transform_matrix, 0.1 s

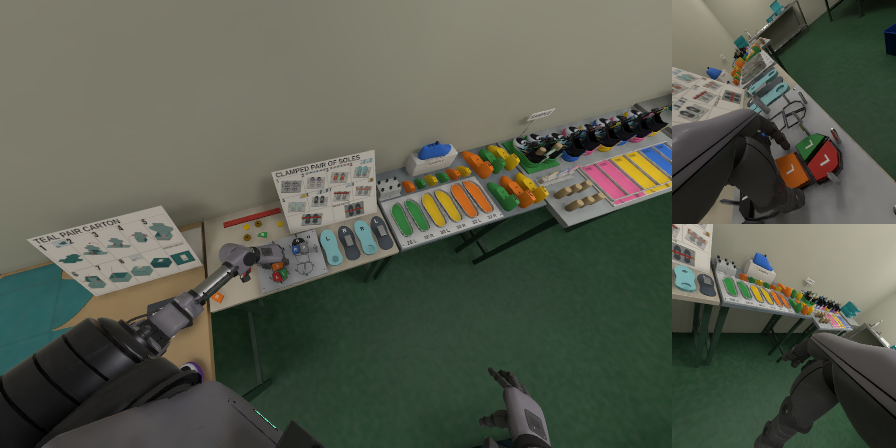R 296 -373 251, 0 0 -100, 100 0 0, 96, tips 15 -12 123, 26 105 124, 5 106 125, -16 106 122, -40 102 103. L 306 375 33, 0 0 -100, -79 62 0, 37, tips 15 -9 125, 23 -79 126, 5 -43 72, -11 -40 64, -27 -38 58. Base. Head 32 64. Camera 213 33 949, 37 23 -90, 53 -85 0
right matrix: 0.000 1.000 0.000 0.296 1.000 0.000 0.000 -0.373 0.000 0.000 -1.000 0.251; gripper: 0.096; thumb: 0.015 -0.012 0.123; index: 0.026 0.105 0.124; middle: 0.005 0.106 0.125; ring: -0.016 0.106 0.122; little: -0.040 0.102 0.103
left matrix: -0.616 -0.788 0.000 0.306 -0.788 0.616 -0.002 0.375 0.002 -0.001 -1.000 0.033; gripper: 0.037; thumb: 0.015 -0.009 0.125; index: 0.023 -0.079 0.126; middle: 0.005 -0.043 0.072; ring: -0.011 -0.040 0.064; little: -0.027 -0.038 0.058
base: 0.000 0.000 0.000
head: 0.557 1.116

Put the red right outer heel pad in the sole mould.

left matrix: -0.616 -0.788 0.000 0.306 -0.788 0.616 -0.002 0.375 0.002 -0.001 -1.000 0.041; gripper: 0.034; thumb: 0.015 -0.012 0.125; index: 0.024 -0.079 0.126; middle: 0.005 -0.043 0.074; ring: -0.011 -0.040 0.066; little: -0.027 -0.037 0.058
